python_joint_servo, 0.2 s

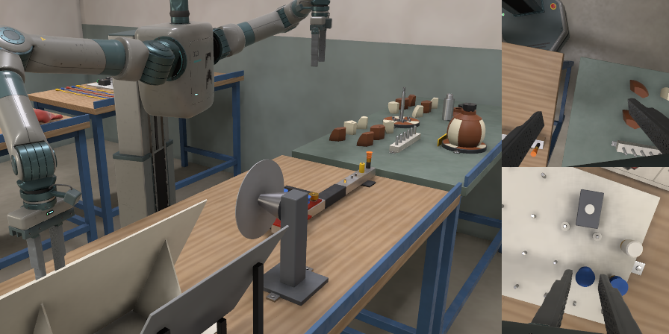R joints 64 119 -103 89 -75 55 -27, 112 -822 60, -1 0 -100, -16 -99 0, 40. L joints 112 68 -83 120 -68 109 -123, 447 375 370, 0 0 -100, 0 100 0, 128. Torso joints 768. Base. Camera 830 -1605 648, -30 89 -33, 95 31 -1
right.servo_j([1.125, 2.080, -1.801, 1.559, -1.309, 0.968, -0.463])
right.gripper.move(0.040)
left.servo_j([1.954, 1.179, -1.447, 2.099, -1.188, 1.900, -2.148])
left.gripper.move(0.128)
torso.move(0.768)
base.move(0.000, 0.000, 0.000)

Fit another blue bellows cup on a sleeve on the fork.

right.servo_j([1.137, 2.057, -1.856, 1.546, -1.308, 0.916, -0.455])
